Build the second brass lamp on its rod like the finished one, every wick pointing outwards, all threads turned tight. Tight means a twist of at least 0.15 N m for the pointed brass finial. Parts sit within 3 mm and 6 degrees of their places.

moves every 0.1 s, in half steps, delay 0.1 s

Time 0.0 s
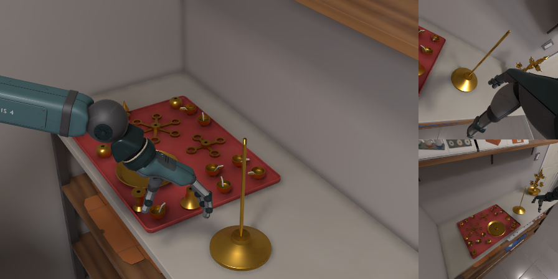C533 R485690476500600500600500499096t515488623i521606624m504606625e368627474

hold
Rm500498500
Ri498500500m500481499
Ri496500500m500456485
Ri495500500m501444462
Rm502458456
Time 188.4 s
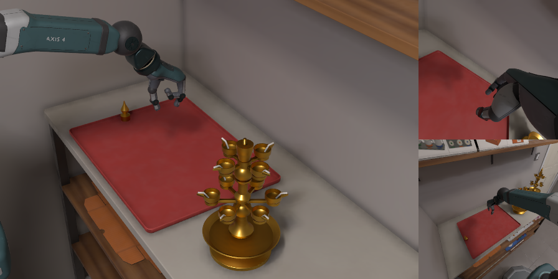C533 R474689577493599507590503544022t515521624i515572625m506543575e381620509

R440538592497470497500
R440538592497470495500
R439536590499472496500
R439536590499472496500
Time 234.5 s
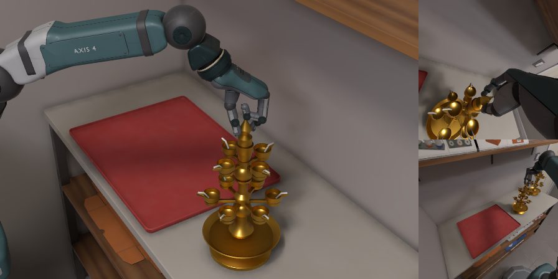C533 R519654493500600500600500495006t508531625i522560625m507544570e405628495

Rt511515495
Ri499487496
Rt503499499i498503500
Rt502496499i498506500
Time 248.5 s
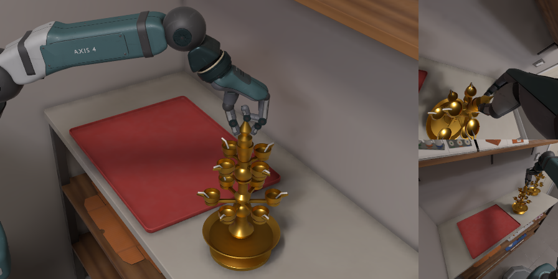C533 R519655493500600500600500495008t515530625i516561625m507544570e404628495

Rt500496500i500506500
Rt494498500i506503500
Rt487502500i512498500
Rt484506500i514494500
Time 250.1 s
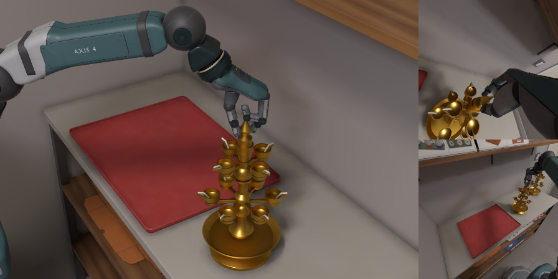C533 R519655493500600500600500495007t509531625i521560625m507544570e405628495

hold
Rt504499499i498502500
Rt503496500i498506501
Rt502496500i498506500
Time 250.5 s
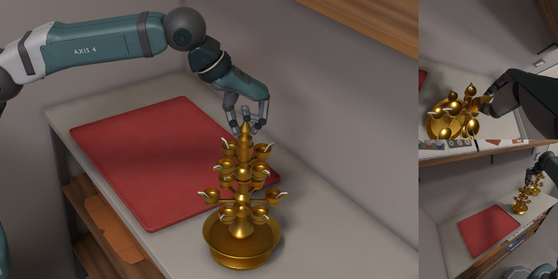C533 R519655493500600500600500495009t515529625i516562625m507544570e404628495

Rt497497500i503504500
Rt489500500i509500500
Rt485505500i514495500
Rt486508500i513493500
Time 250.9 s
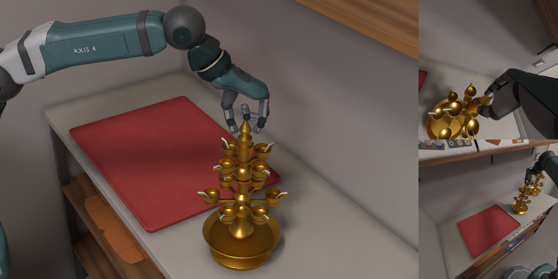C533 R519655494500600500600500495015t512525625i519567625m507544570e405628495

Rt495509500i506491499
Rt504512499i498489498
Rt510514498i492486496
Rt512510499
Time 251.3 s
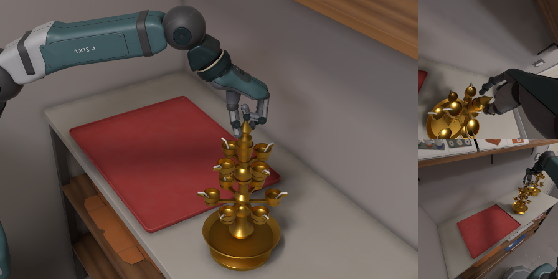C533 R518655494500600500600500495002t501534625i530557625m507544570e405628495

Rt512509499i494491497
hold
Rt513510498i495491496
Rt512511496i494490495
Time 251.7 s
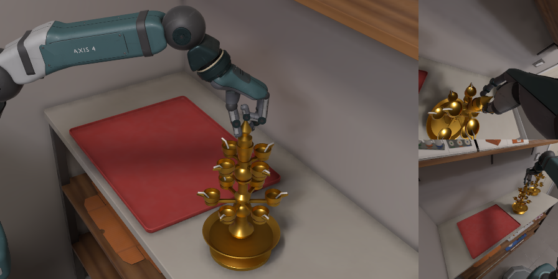C533 R518655494500600500600500495003t504533625i526558626m507544570e404628495

Rt513512496i494489495
R500500500t513513495i495488495
Ri496488495
Rt510515495
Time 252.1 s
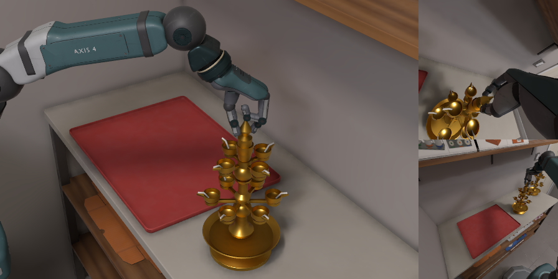C533 R519655493500600500600500495007t510530625i520561625m507544570e405628495

Rt505500500i497502500
Rt504497500i499504501
Rt503496500i499506501
Rt499497500i501504500
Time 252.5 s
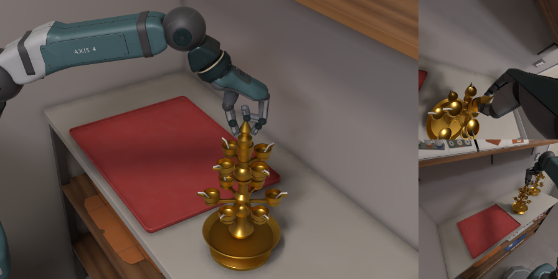C533 R519655494500600500600500495011t515528625i515563626m507544570e404628495

Rt492499499i507501499
Rt486503500i513497500
Rt485507500i514494500
Rt491508500i509493500
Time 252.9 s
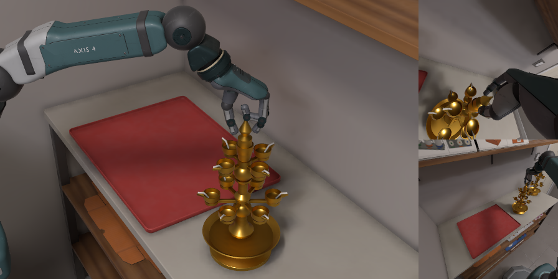C533 R518655494500600500600500495014t509526624i522566625m507544570e404628495

Rt500511499i500490498
Rt508513498i494487496
Rt511514498i492486496
Rt512509499i494490497
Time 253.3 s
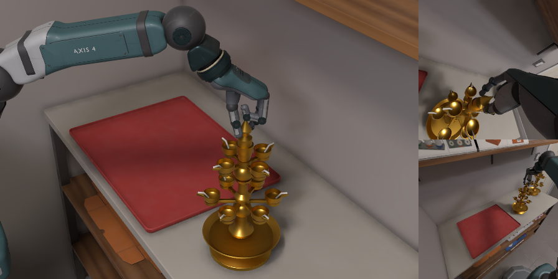C533 R518655493500600500600500495001t502535624i529557625m507544570e404628495

Rt512508499i495491497
Rt513509498i495491496
Rt513509497i495491495
Ri494491495
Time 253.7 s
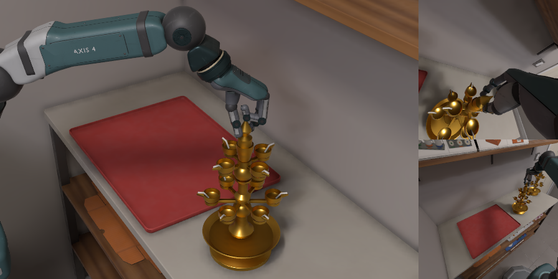C533 R518655493500600500600500495001t504534625i526557626m507544570e404628495

Rt514511496
R500498500t514513496i495489496
hold
Rt512515496
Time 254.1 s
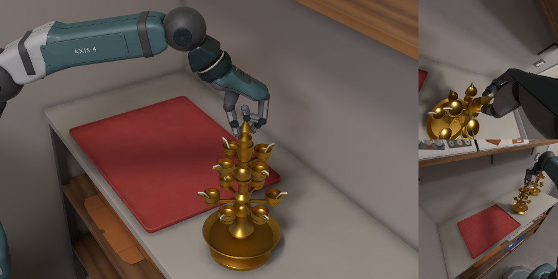C533 R519655494500600500600500495006t508531624i520560625m507544570e404628495

Rt508511497i500491497
Rt507502499i499500499
Rt507495500i498507500
hold
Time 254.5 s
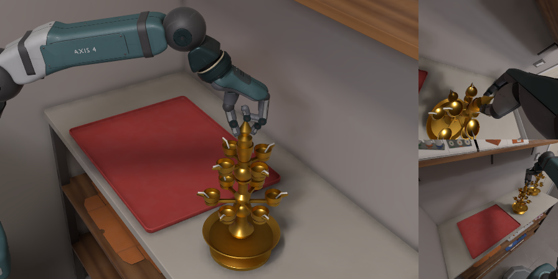C533 R519655494500600500600500496008t511529624i517561625m507544570e404628495

hold
Rt500498500
Rt499499500
Rt500501500
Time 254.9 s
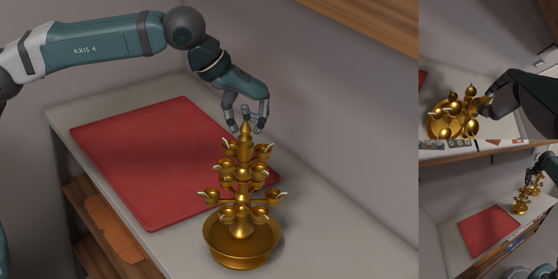C533 R519655494500600500600500495016t516525624i515567625m507544570e405628495

Rt499500500m500500502
Ri500501500m499499503
Rt499500500m499499503
R500500500500502500500t499499500i500502500m499500502
R500502500504506499500
R499504498506508499500i500501500
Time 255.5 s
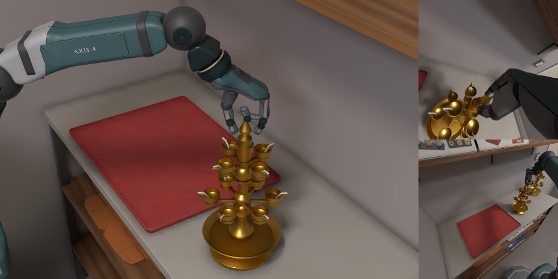C533 R519655494500600501600500494016t515525624i515569625m506543574e404628495

R499504498506508499500t500499500
R500504498506508499500
R500504498507510498500
R499504498507510498500
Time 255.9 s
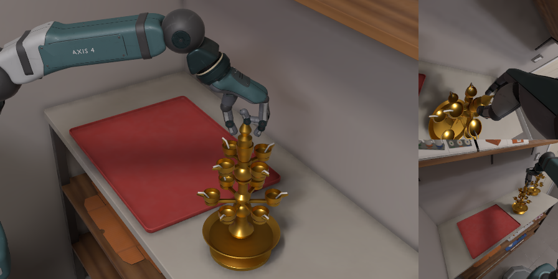C533 R518656493501600505599500489017t515524624i515570625m506544574e404627495

R499504498506510499500
R500504498506510499500
R500504498506508499500
R498502500504508499500
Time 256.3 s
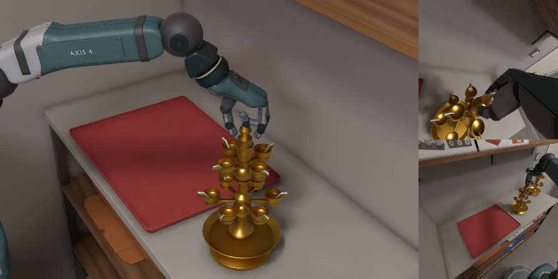C533 R519657493502600510598500481017t515524624i515570625m506544574e402627495

R498502500
hold
R500500498500500500500
hold
R500500500
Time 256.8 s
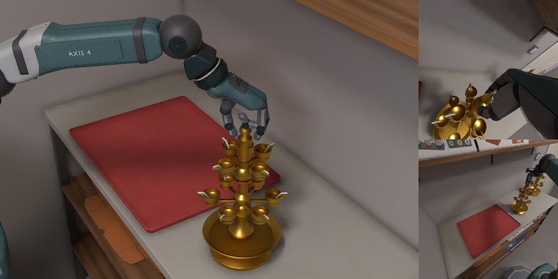C533 R518657493503599512598500478017t515524624i515570625m506544574e402626495

Rt500503500i500496500
Rt500505500i500495500
Ri500495500
Rt500504500i500495500
Rt500504500i500495500
